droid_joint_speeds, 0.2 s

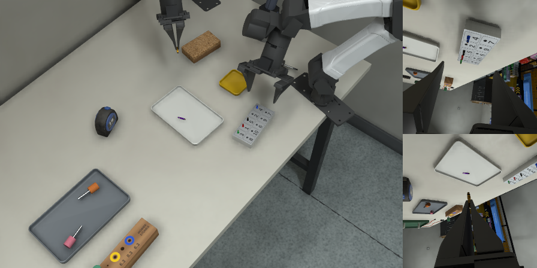R joints 44 6 95 43 80 -12, 339 -4 162, 30 53 -79, -86 51 0, 3. L joints 42 -38 141 56 122 57, 227 228 84, 58 20 -79, -35 94 -2, 75. Camera 814 806 1120, -30 -47 -83, -79 61 -5

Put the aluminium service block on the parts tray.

[0.00, 0.00, 0.00, 0.00, 0.00, 0.00, 1.00, -0.02, 0.00, 0.09, -0.10, -0.01, -0.08, 0.00]
